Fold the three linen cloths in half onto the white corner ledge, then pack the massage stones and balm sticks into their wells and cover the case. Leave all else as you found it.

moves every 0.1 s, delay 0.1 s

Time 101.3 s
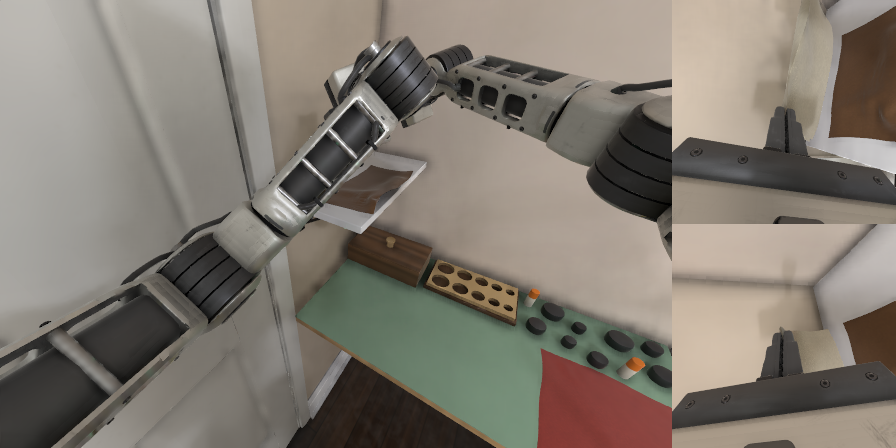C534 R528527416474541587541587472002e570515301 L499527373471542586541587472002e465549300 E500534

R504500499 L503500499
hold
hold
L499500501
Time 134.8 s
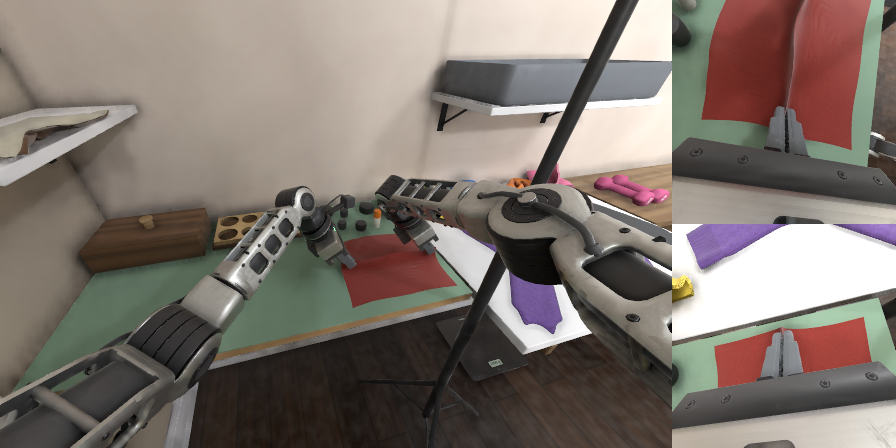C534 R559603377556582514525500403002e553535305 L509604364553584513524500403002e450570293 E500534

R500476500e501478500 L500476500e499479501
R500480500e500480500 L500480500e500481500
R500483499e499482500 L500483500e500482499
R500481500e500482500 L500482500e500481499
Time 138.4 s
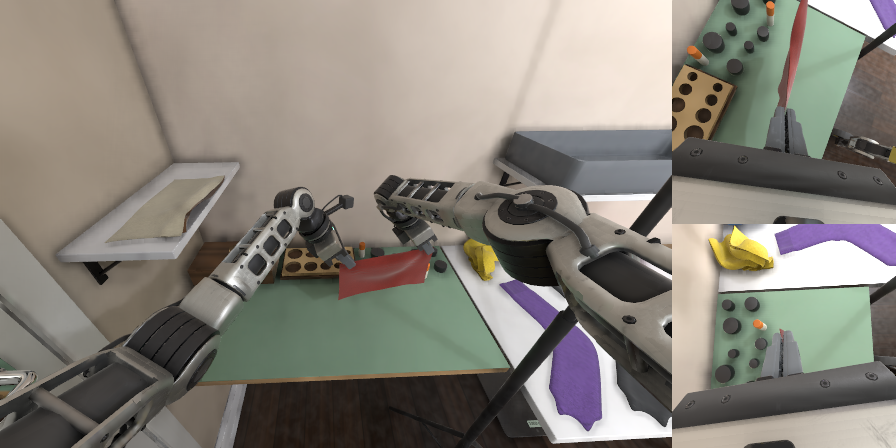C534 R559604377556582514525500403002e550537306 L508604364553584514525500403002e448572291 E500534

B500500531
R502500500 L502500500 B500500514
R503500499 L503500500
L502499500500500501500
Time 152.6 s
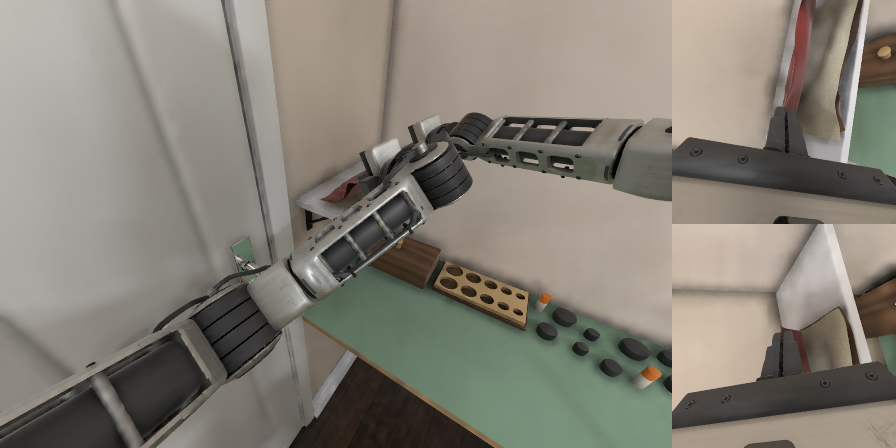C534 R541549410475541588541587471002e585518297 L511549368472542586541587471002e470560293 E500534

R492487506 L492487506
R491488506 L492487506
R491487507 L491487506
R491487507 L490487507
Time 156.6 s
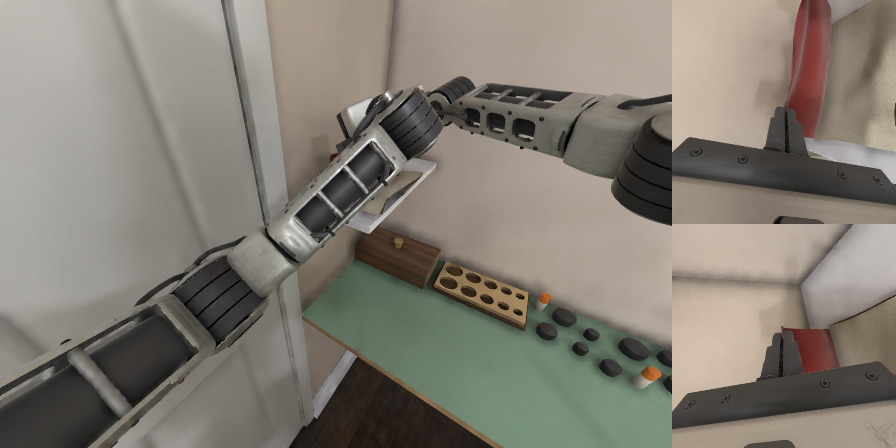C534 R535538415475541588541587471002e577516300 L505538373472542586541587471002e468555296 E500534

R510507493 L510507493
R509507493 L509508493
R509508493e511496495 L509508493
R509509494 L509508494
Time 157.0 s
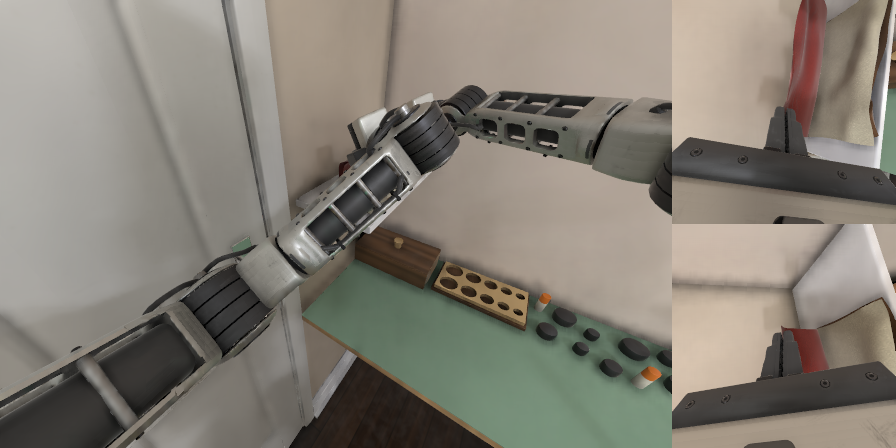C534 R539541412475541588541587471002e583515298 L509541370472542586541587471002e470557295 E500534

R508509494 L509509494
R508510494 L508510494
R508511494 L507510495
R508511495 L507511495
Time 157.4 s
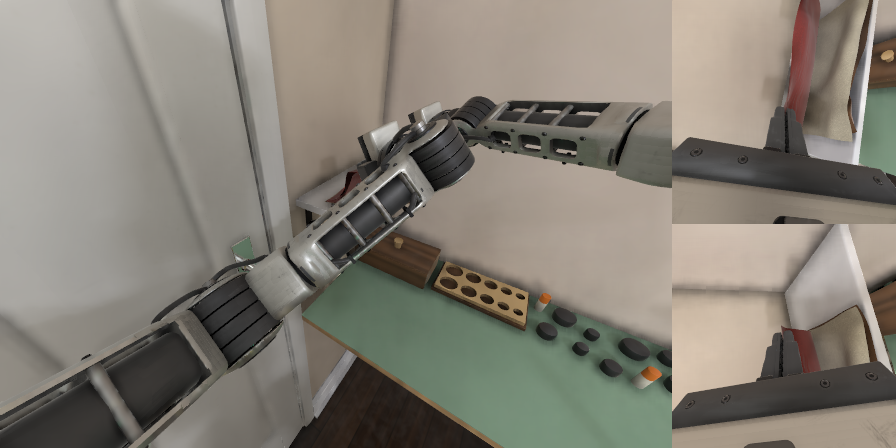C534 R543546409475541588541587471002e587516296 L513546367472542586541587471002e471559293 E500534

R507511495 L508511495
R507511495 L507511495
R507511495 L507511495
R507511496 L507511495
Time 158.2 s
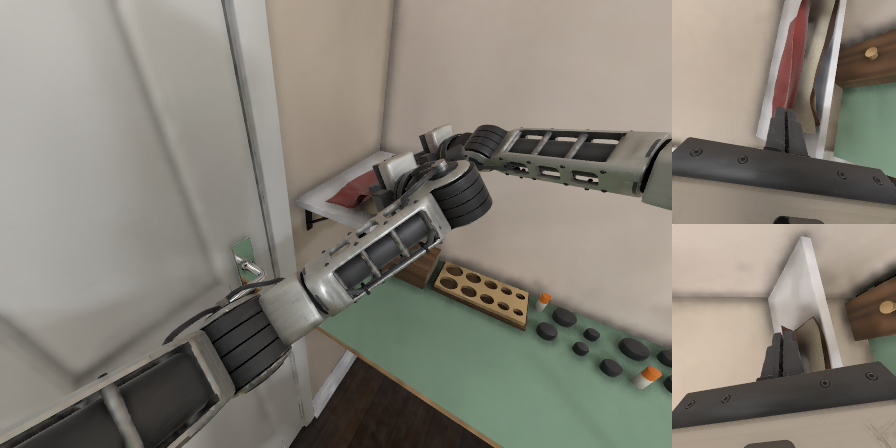C534 R548555405475541588541587471002e594521293 L519555363472542586541587471002e474564290 E500534

R504507498 L502506498
R501503499 L502504499
hold
L500500500
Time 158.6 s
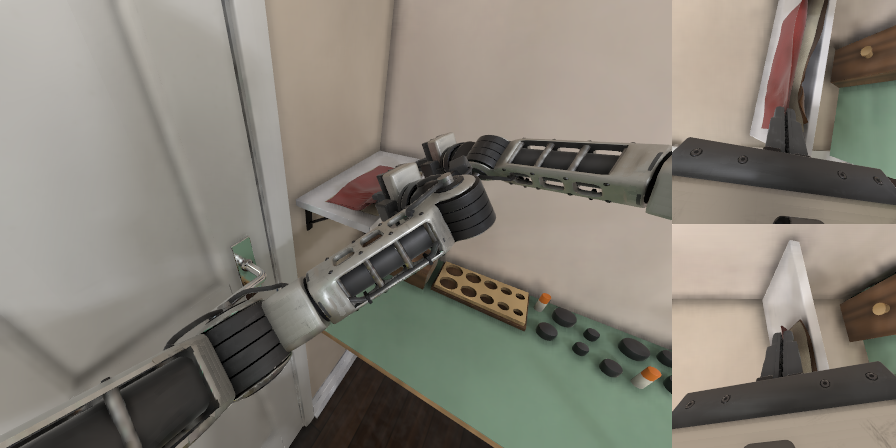C534 R550558405475541588541587471002e595522293 L520558362472542586541587471002e474564290 E500534

hold
R500500500500500500513 L499499500500500500513
R500498500 L500498500
R500497500 L500497500
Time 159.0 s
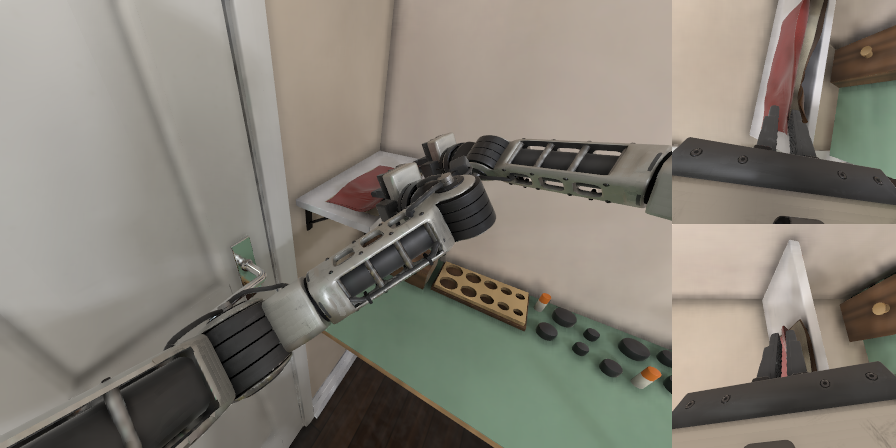C534 R550557405475541588541587471015e595522293 L520557362472542586541587471015e474564290 E500534

hold
R500499499 L500499499
R501498497 L501498497
R502496494 L502496494
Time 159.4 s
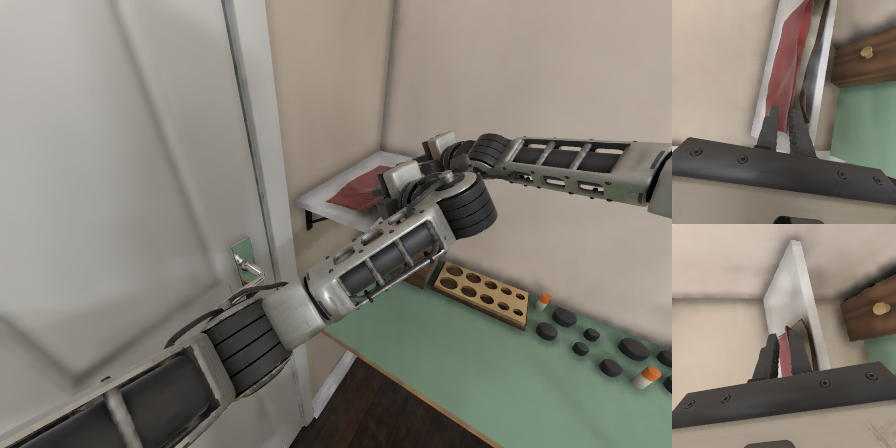C534 R550557404475541588541587471015e595522292 L520557361472542586541587471015e474564290 E500534

R503494491e508494494 L503494491e500496502
R503493488 L503493488e498493505
R502493487 L502493487e499495504
R501493487 L502493487
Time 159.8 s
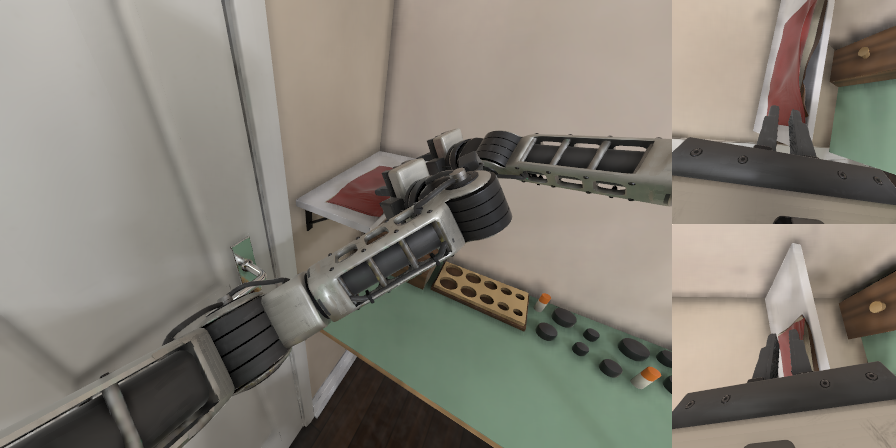C534 R551554399475541588541587471015e600520289 L521554357472542587541587471015e474562291 E500534

R501492486 L502492487
R500493486 L501492487
R500494489 L500494489
R500495493 L500496492
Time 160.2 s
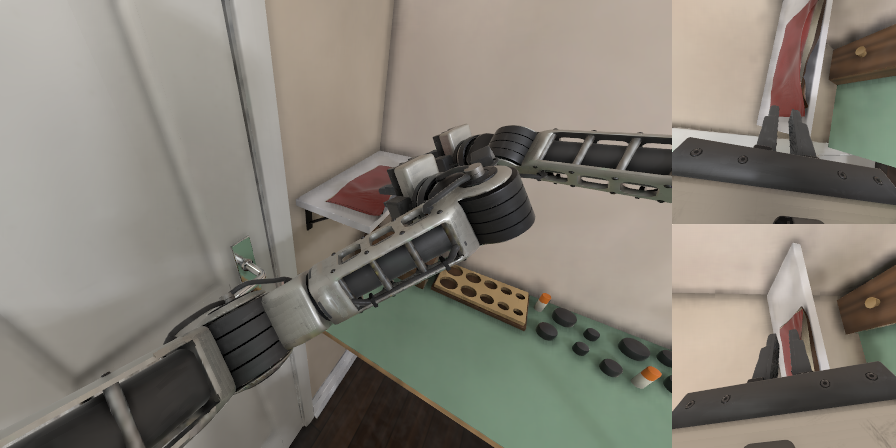C534 R551550394475541588541587471015e604519285 L521550351472542587541587471015e474562291 E500534

R499498497
R499500499
hold
hold
hold
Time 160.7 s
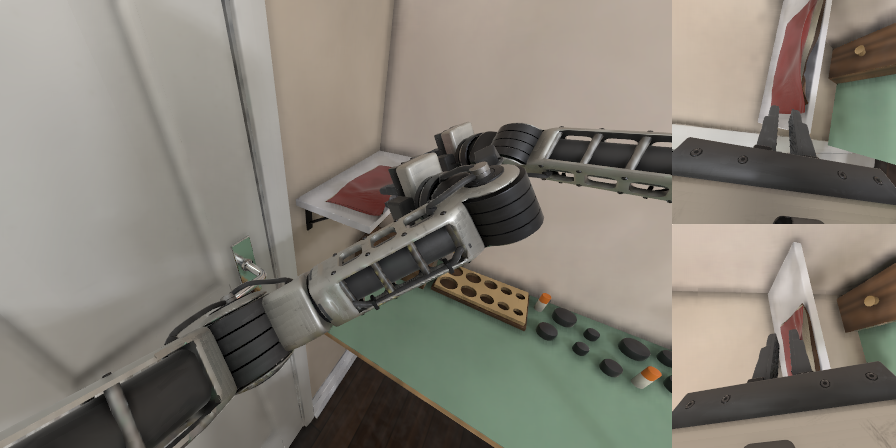C534 R551550393475541588541587471015e604519285 L521550350472542586541587471015e475562290 E500534

Re502513501
Re504522500
Re503523500 L500500500
Re502524500
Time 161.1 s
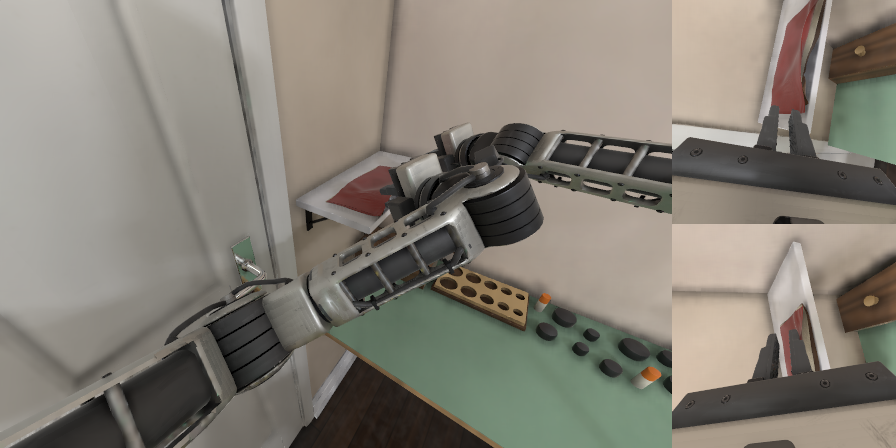C534 R551550393475541588541587471015e605526285 L521550350472542586541587471015e475562290 E500534

Re500524501 Le499500500
Re499525500
Re498524500
Re496523501
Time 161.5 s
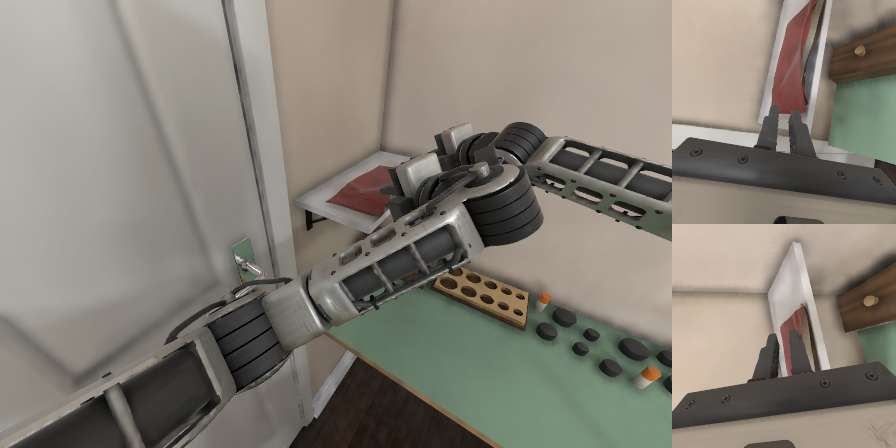C534 R551550393475541588541587471015e605537285 L521550350472542586541587471015e475562290 E500534

Re494523502
Re493525501
Re491524502
Re489525502
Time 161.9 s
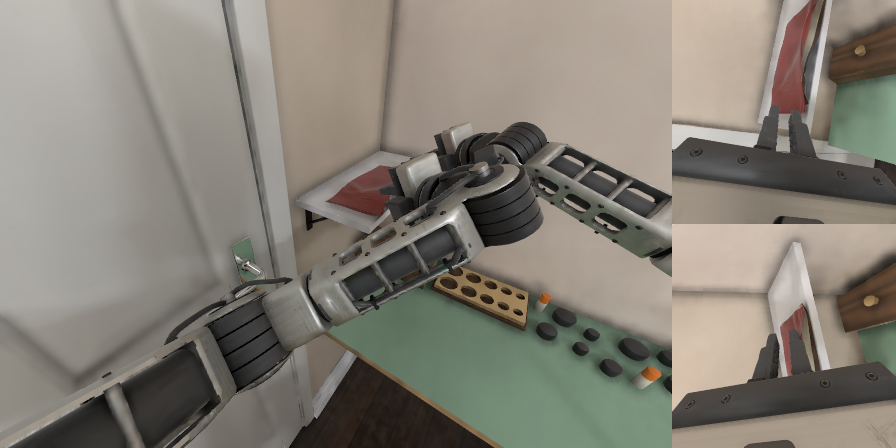C534 R551550393475541588541587471015e602547286 L521550350472542586541587471015e475562290 E500534

Re487525502
Re485525502
Re483524502
Re480524503
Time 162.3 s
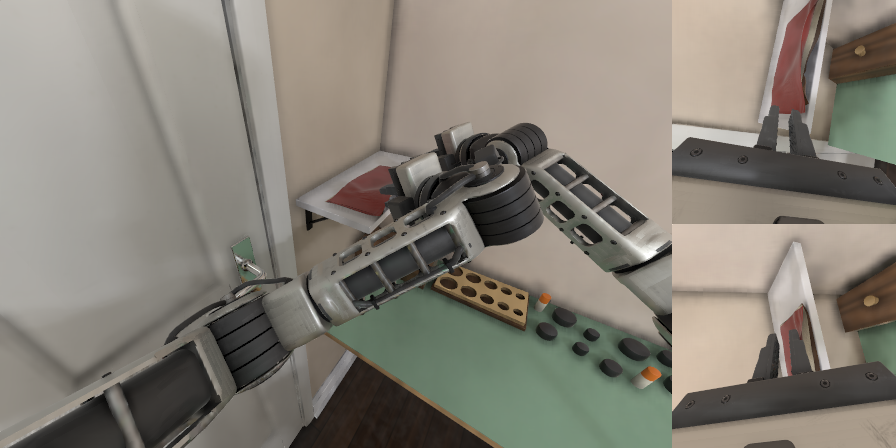C534 R551550393475541588541587471015e595558287 L521550350472542586541587471015e475562290 E500534

Re478523503
Re476521503
R500499500e474520503
R500500500e478515503
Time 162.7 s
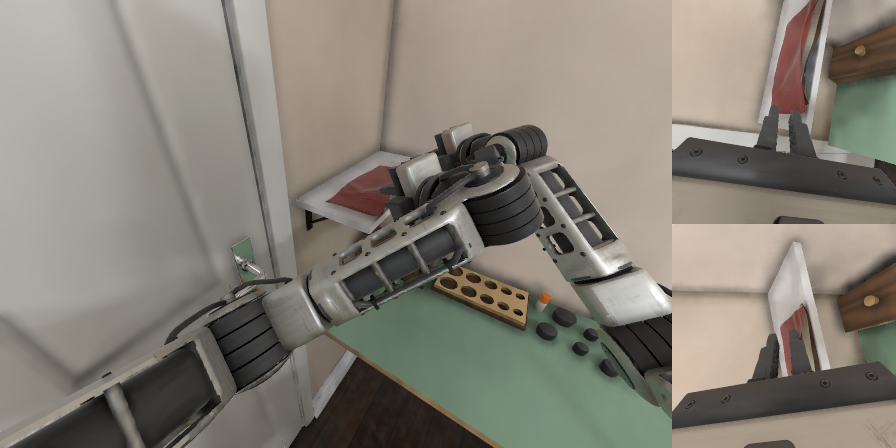C534 R551550393475541588541587471015e585567288 L521550350472542586541587471015e475562290 E500534

Re488507501
L500500500
hold
hold
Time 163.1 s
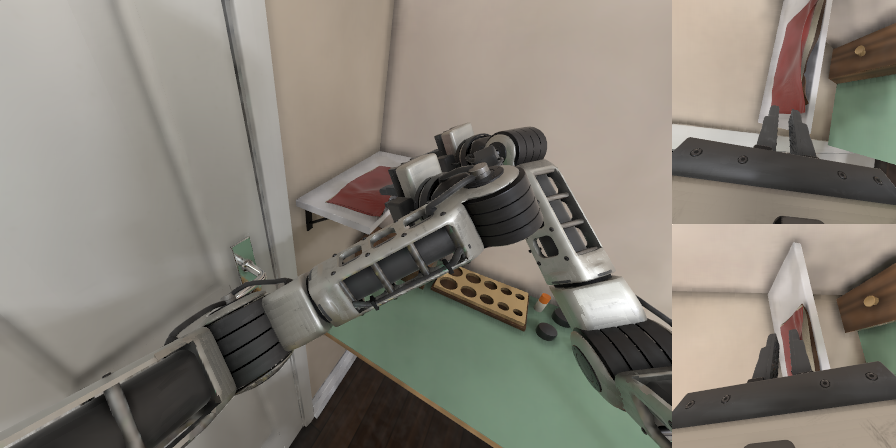C534 R551550393475541588541587471015e582569288 L521550350472542586541587471015e475562290 E500534

R500500500500500500508 L499500499500500499500
R503500498501501502500 L495502492500499496500
R507500496501502505520 L491504484500499493500
R511500495502503509500 L487508475499500490500e491524490
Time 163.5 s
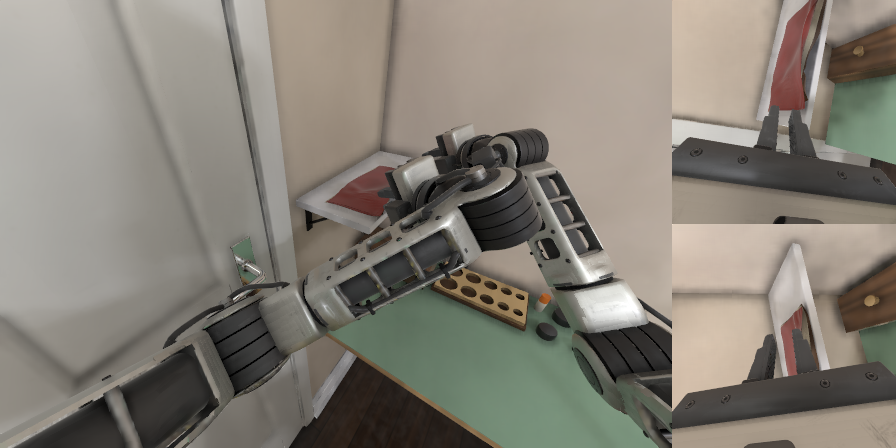C534 R553550392475539588537588471037e583571287 L519551347474543586546584471015e473565290 E500534

R513501494503503512509 L483511470499499487500e496537478
R515504493503504514500 L481514471499499485500e497539472
R515504494503504514500 L481515474499499486500e494534473
R513507495503504515500 L482518478499498487500
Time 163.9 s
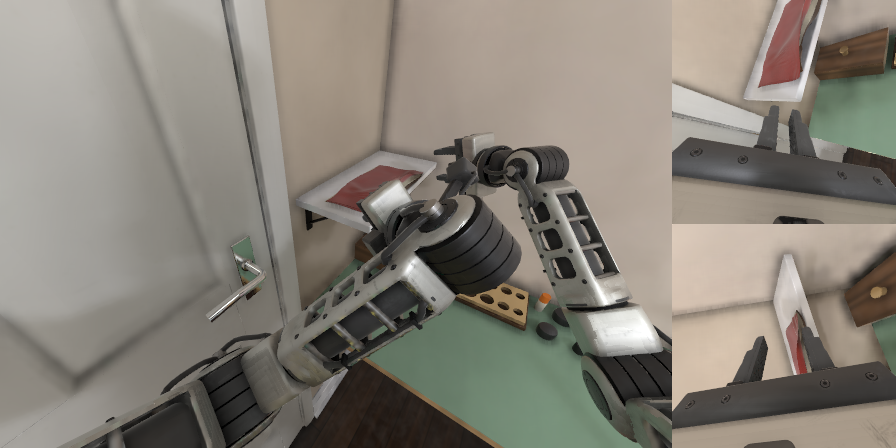C534 R559551389473530591517595474046e584577281 L512556334484549586562572470015e470580279 E500534

R513510495503504515500 L483521481499498488500
R513513495503505515500 L483524483499499489500
R513515495503505516500 L483525484499499489500
R513517495503504516500 L484527486499499488500
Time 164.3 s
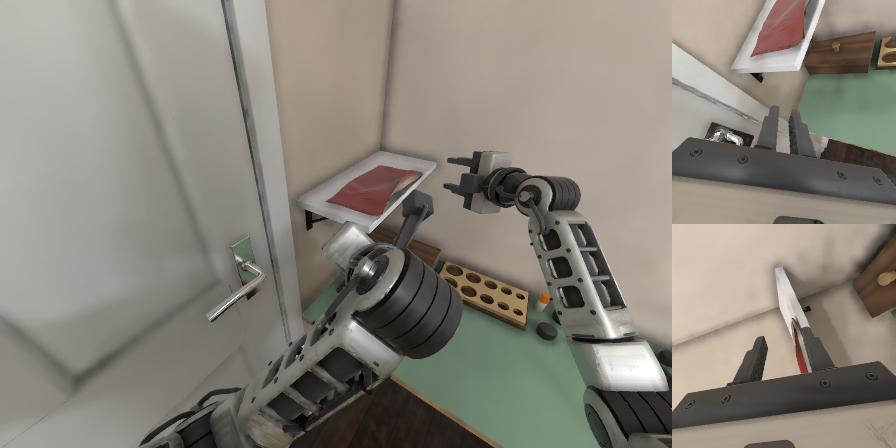C534 R565558387474518595489597478046e583584274 L503568326493553585576558471015e462591270 E500534

R513518495503504515500 L485528487499499488500e478524467
R513518495503505515500 L485529488499499488500e479523460
R513518495503505516500 L485530488499499488500e477520459
R513518495503505515500 L485531489499499488500e469515465
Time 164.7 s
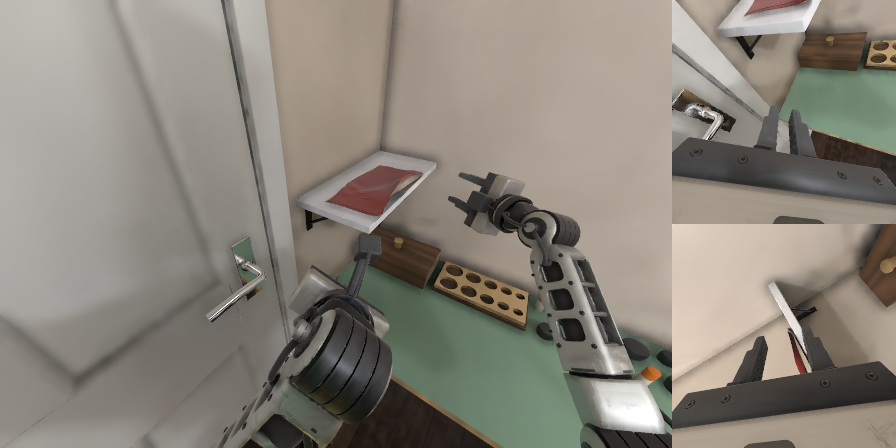C534 R570564385476509597468593483046e580591267 L497579321501555584585544471015e452601254 E500534

R513518496503505515500 L486531490499499488500e463510470
R513517496503505515500 L486532491499499487500e462507468
R513518496503504516500 L486534491499499486500e464504462
R513519495503504516500 L487535491499499486500e468501458
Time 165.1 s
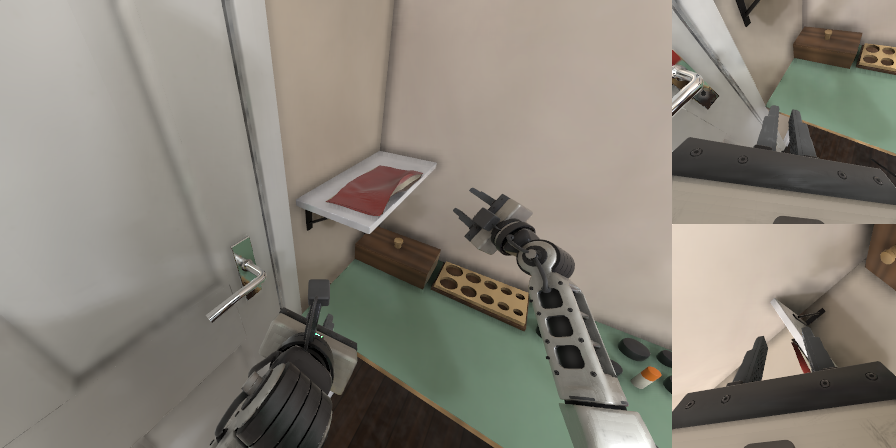C534 R576572383482500598446584490046e577595261 L491593317510555583592526472015e436605239 E500534

R513519495503505515500 L488534493499500487500e470497461
R510516497502504512500 L490529495499500490500e474495472
R507511498501503508500 L492521497499499493500e481495483
R504506499501501504500 L496512498500500496500e490498491
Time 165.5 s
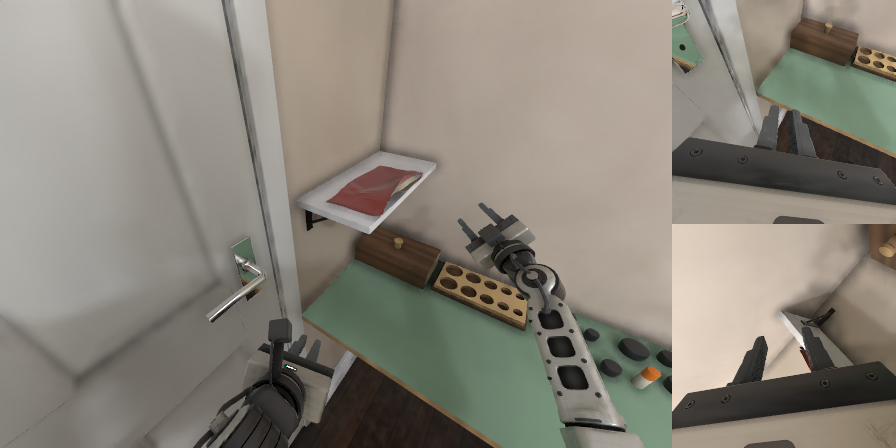C534 R581580381489494599431572497046e576597257 L487607314519554582596510472015e425603226 E500534

Le497500497
R500500500500500500500 L500500500500500500500
hold
hold
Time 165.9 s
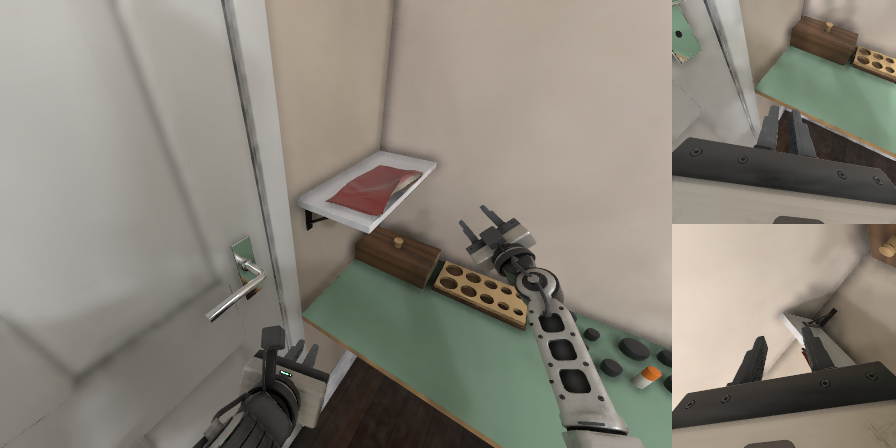C534 R581579381489493599431572497046e576597257 L487607314519553582596509472015e424603225 E500534

hold
L501502499499501500500
L504506499498503499500e502500496
L508511498496505497500e506500491
L511516497494507494500e508500488
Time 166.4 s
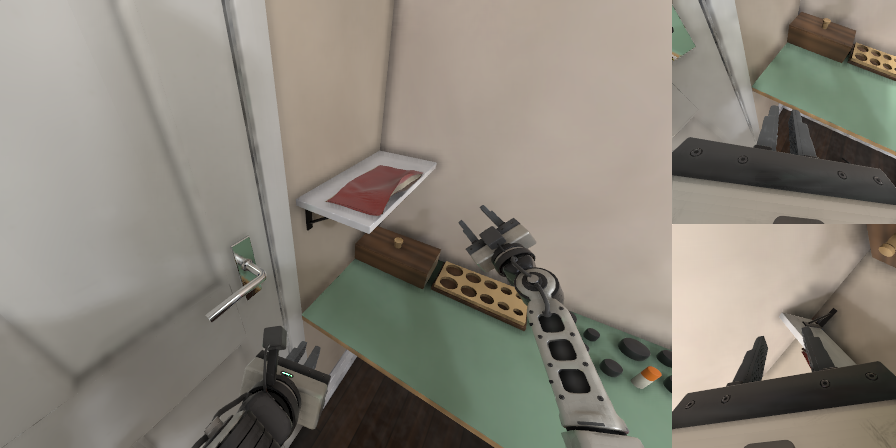C534 R581579381489493599431572497046e576597256 L488609313524556580594506468015e426603223 E500534

L513519496493508491500e509500485
L513520495493508489500e511500481
L511519495494507486500e512499478
L507517496496505484500e512497477
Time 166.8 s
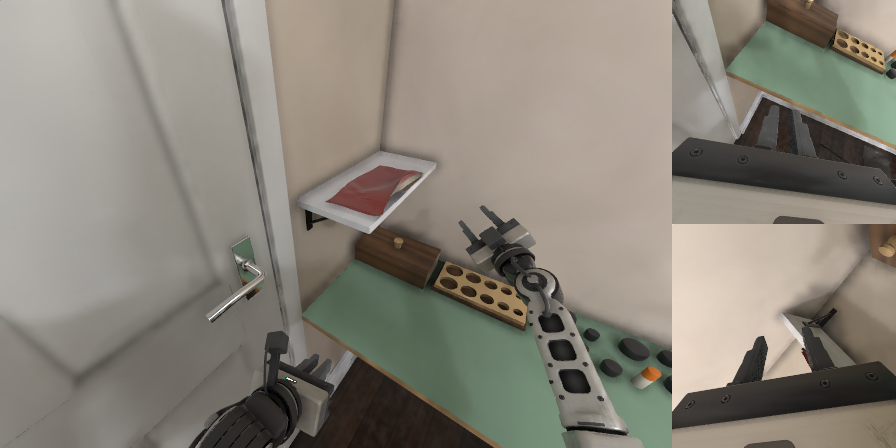C534 R581580381489494599431572497046e576597256 L494618312542558570589487457015e430603216 E500534

L501514499498501483500e513496476
L493512501499496482500e514495476
L485511503500493483500e513495477
L478511503501490486500e512494479
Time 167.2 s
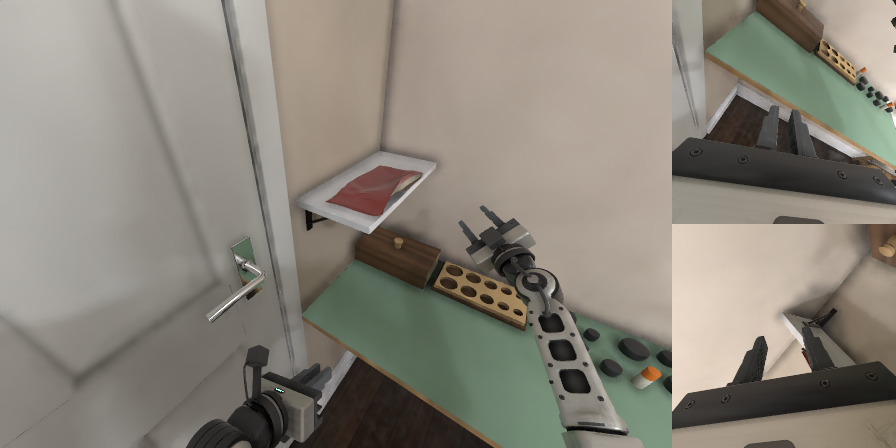C534 R581580381489494599431572497046e576597256 L491624312553546571584463461015e436601206 E500534

L474510503502488489500e511494481
L475509502501489491500e510494485
L479508501500491494500e508495489
L485506501500493497500e505497493
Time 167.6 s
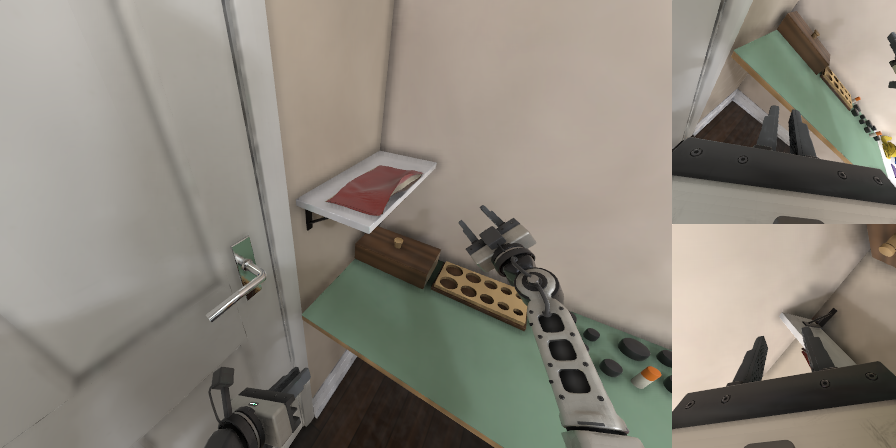C534 R581579381489493599431572497046e576597256 L481628313547538580584452474015e440598199 E500534

L493503500e503499496
L498501500e501499499
Le501500500
hold
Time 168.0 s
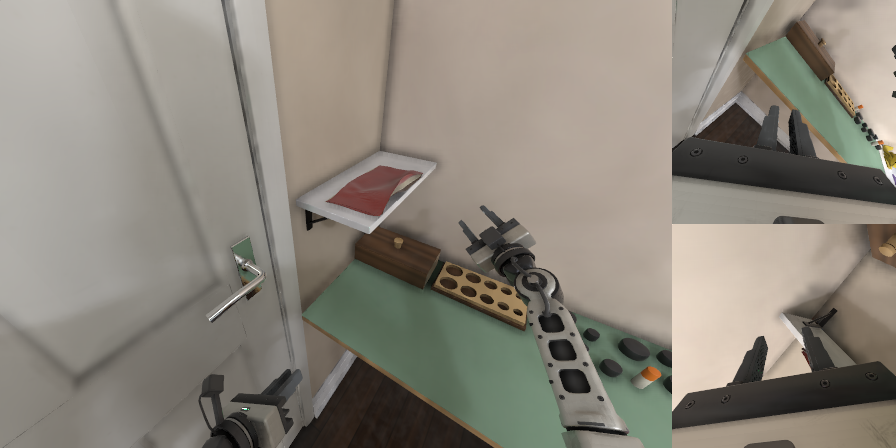C534 R581580381489494599431572497046e576597256 L479629313545538581584451476015e440598198 E500534

hold
R500499500 L500499500
R502497500501501501500
R504492498504502502500
R507487497506503503500
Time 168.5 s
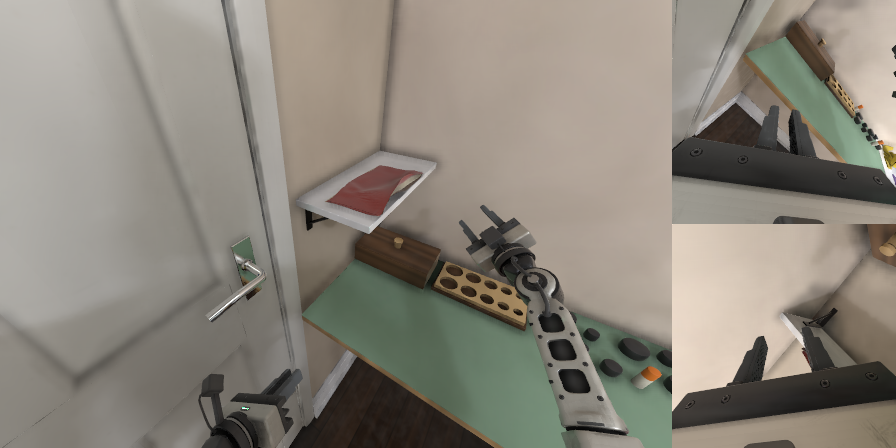C534 R581578381490492599430571499046e576597256 L479628313545538581584451476015e441598198 E500534

R510483495508504504500
R514479493509506506500
R519478491510508508500
R524477488511510509500
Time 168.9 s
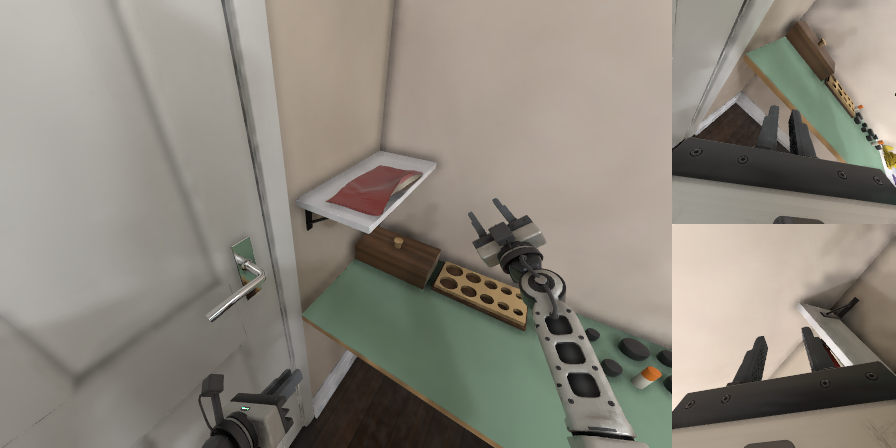C534 R588569378500477597424563515046e577598255 L479628313545538581584451476015e441598198 E500534

R529478485510512510500
R533482483509514512500e495503495
R537487481508516514500e501502493
R540495479505517515500e502502492
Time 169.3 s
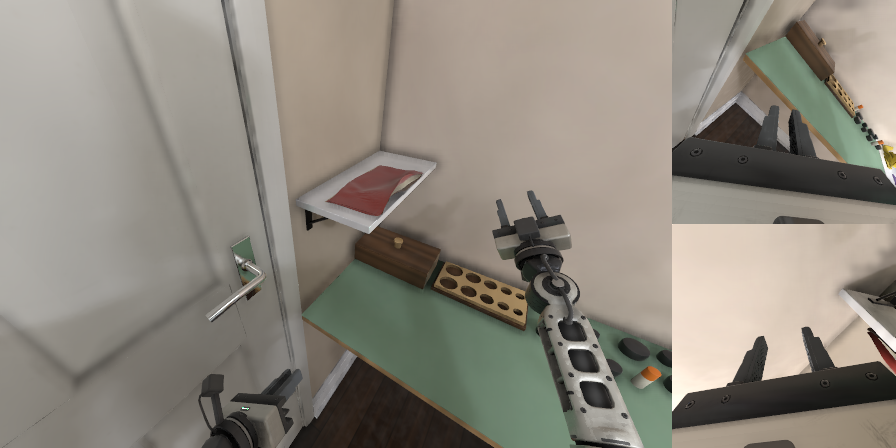C534 R602562370525467591420546539046e577599252 L479628313545538581584451476015e441598198 E500534

R540502478502517517500e500502492
R538511477498516518500e500502492
R534521478494514520500e500502492
R527530479491512521500e500502492
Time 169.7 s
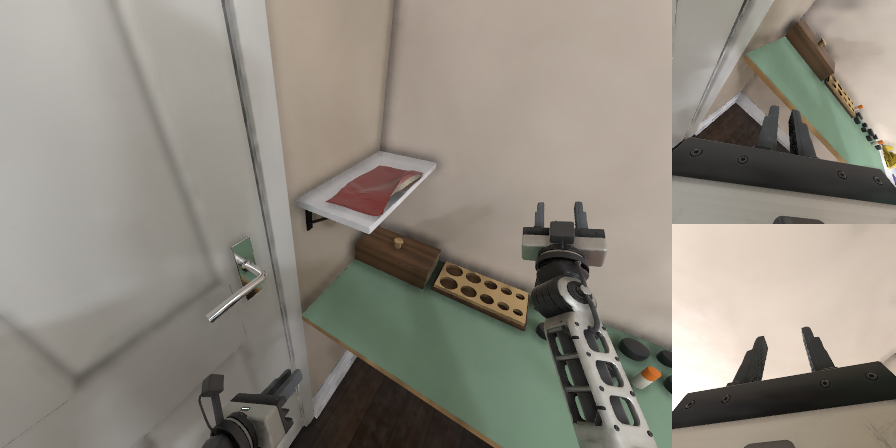C534 R617565362551476583422528556046e577600248 L479628313545538581584451476015e441598198 E500534

R520535481488510521500e501502492
R511540482485507520500e501502493
R502543483482503520500e501501492
R493543484481499520500e501501492
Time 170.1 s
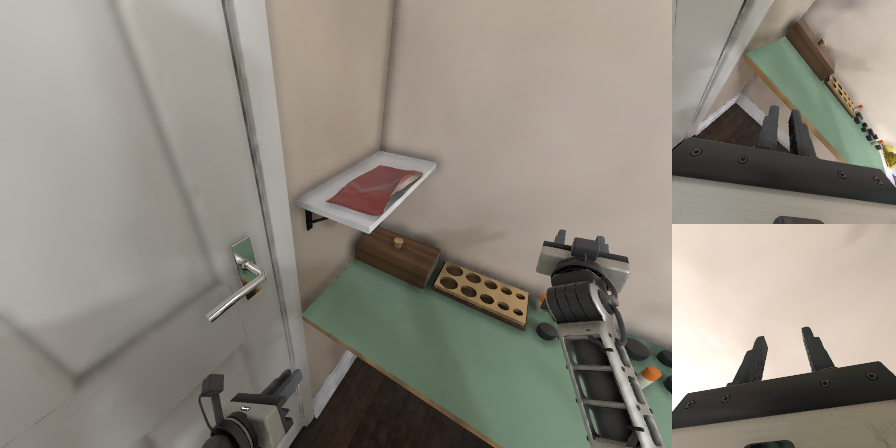C534 R624581353563511577423516562046e578600244 L479628313545538581584451476015e441598198 E500534

R485541485481495518500e501501493
R478538486482493517500e501501493
R474533486483491515500e502500494
R472528486484489513500e502500494
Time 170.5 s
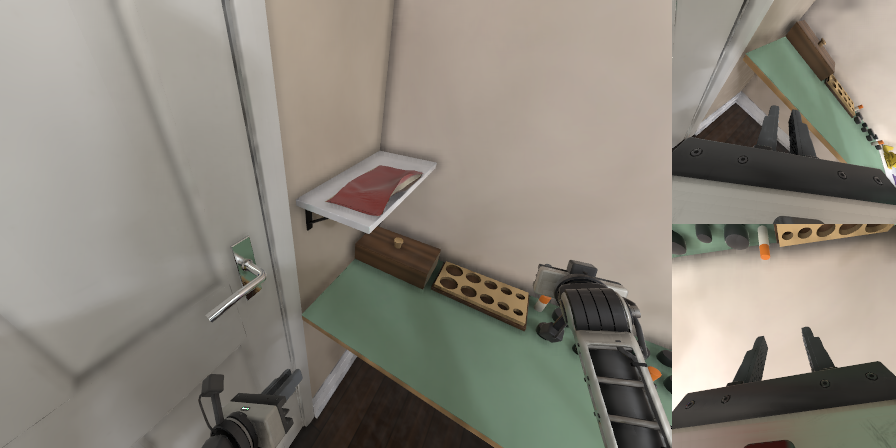C534 R615600346547551572414510550046e578601241 L479628313545538581584451476015e441598198 E500534

R472523487486488512500e501500495
R473518487488489510500e501500496
R475514488490490509500e501500496
R480510490492491507500e501500497
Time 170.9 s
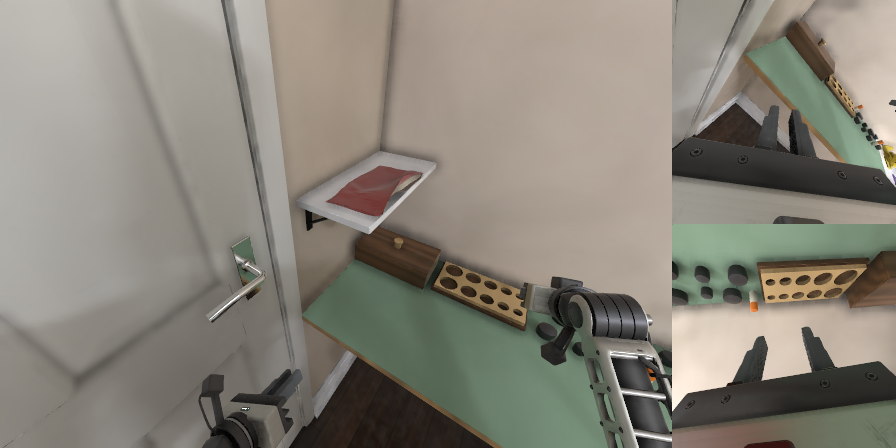C534 R605608341528568568406504535046e579601239 L479629313545538581584451476015e440598198 E500534

R485507493495493505500e501500498
R490504495497495503500e501501499
R495502498498497501500
hold
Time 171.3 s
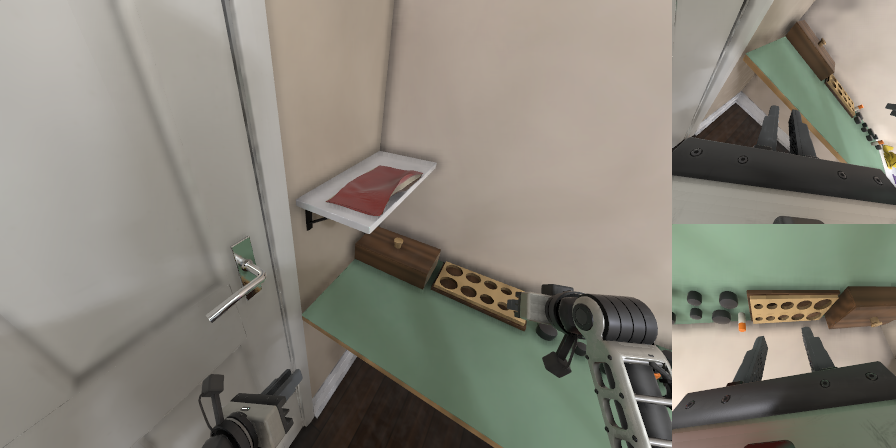C534 R599610338517574565403500525046e579601238 L479628313545538581584451476015e441598198 E500534

R500500500
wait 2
B504500496
B514500484
B528499467
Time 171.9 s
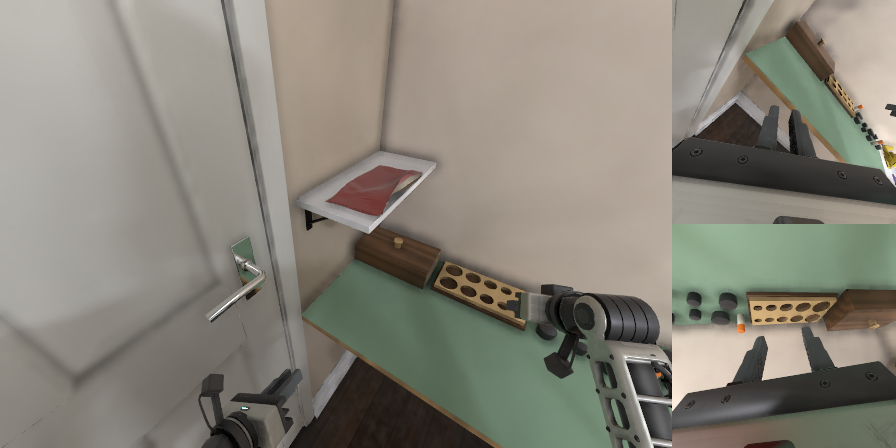C534 R599610338517574565403500525046e579601239 L479628313545537581584451476015e441598199 E500534

R501502501 L501501502 B541498452
L501501502500500500500 B551497442
B557497436
R501500500 L501500500 B557497434
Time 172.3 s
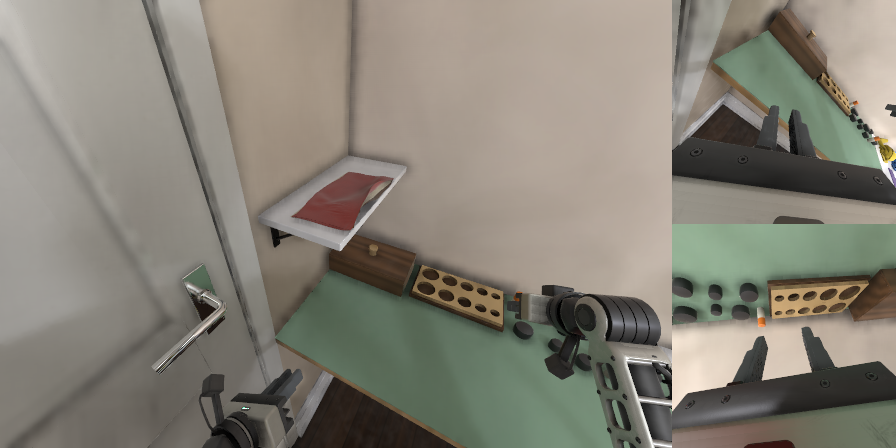C534 R599610337517574565403500525046e580601239 L479628313545537581584451476015e440598203 E500534

L501500500 B553497438
B546497446
R500500500 B535498459
B521499475
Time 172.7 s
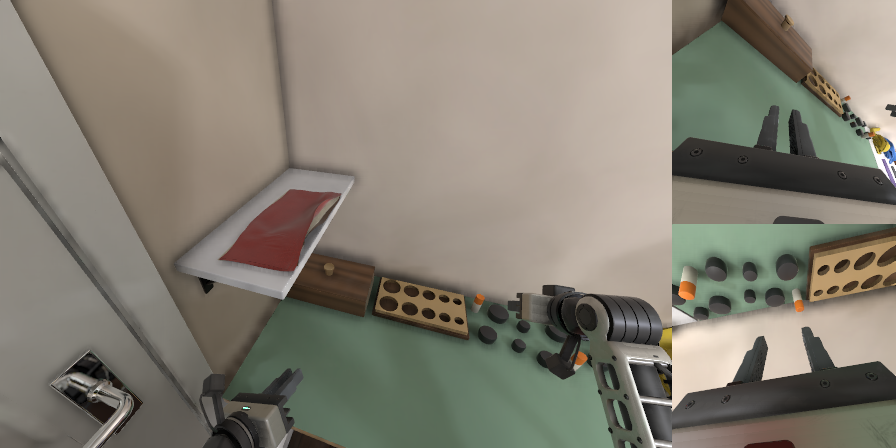C534 R599610337517574565403500525046e579601237 L479628313545538581584451476015e441598197 E500534

L499499498
R499498499
L499499499
hold
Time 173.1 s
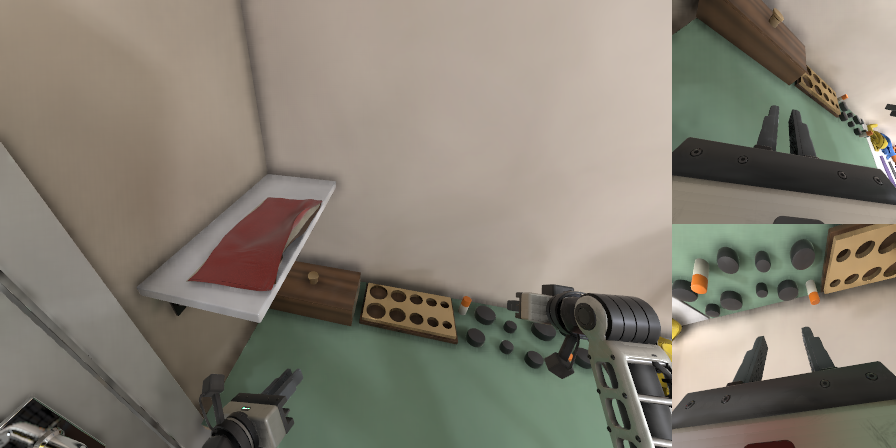C534 R599610338517574565403500525046e579601238 L479628313545537581584451476015e441598198 E500534

hold
hold
R497506501498498500500
R493514503495495500504
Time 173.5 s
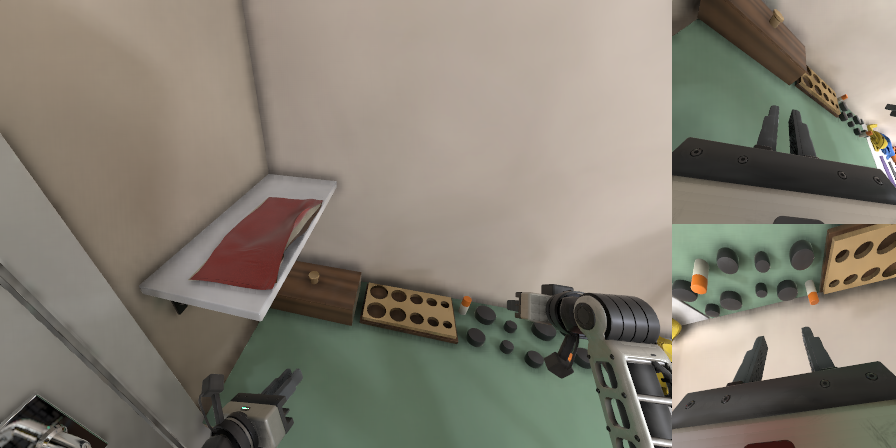C534 R598611338516575564403501524046e579601238 L479628313545537581584451476015e441598198 E500534

R490522506492491501500
R487527507489489501503
R486529507488488501500
R486529507489488501503
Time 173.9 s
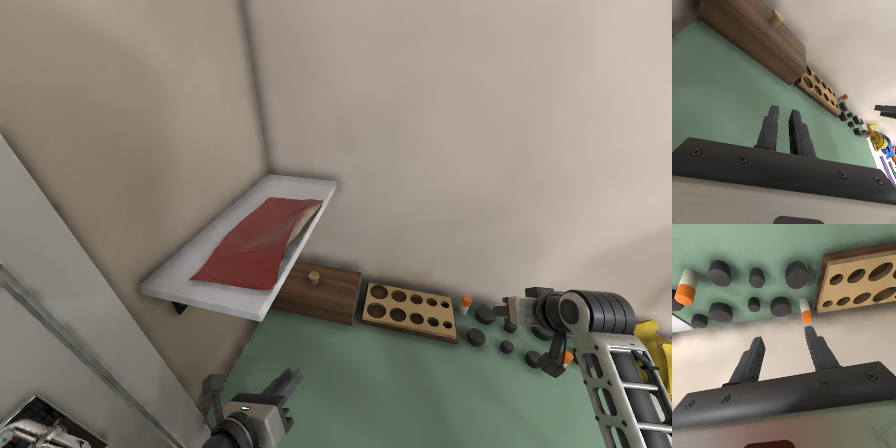C534 R594621340508583555401502511053e582599243 L479628313545537581584451476015e441598198 E500534

R486529506489489501500
R486528506489489501500
R489523505491491501500
R492516503493494501500
